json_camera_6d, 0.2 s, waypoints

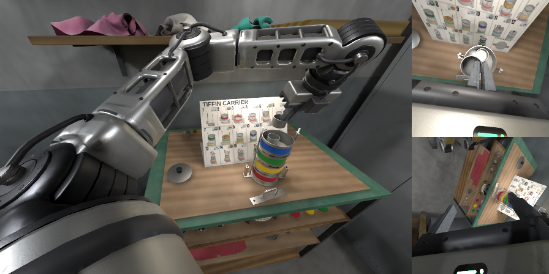R 309 163 -83, -26 42 87, -66 -73 16, 110. L 246 -59 420, -4 48 88, 99 -6 8, 6. Base. Head 49 35. Camera 1352, 0 -81 -58
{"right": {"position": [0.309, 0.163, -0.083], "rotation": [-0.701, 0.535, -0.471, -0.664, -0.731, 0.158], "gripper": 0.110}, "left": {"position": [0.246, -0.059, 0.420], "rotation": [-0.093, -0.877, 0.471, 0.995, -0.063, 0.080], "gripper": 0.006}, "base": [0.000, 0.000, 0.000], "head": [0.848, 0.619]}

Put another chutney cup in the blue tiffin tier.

{"right": {"position": [0.309, 0.163, -0.083], "rotation": [-0.701, 0.535, -0.471, -0.664, -0.731, 0.158], "gripper": 0.110}, "left": {"position": [0.245, -0.053, 0.424], "rotation": [-0.093, -0.878, 0.470, 0.995, -0.063, 0.080], "gripper": 0.000}, "base": [0.000, 0.000, 0.000], "head": [0.847, 0.619]}
